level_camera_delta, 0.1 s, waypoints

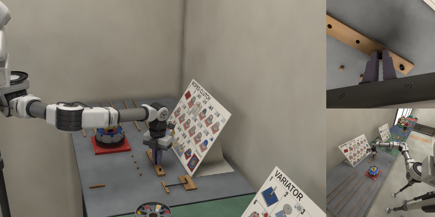R -3 875 1460, -1 100 -1, 88 0 -47, 9. Base. Camera 903, 1 40 92, 100 -3 0

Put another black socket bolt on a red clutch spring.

R495480503499500500497 B500500500
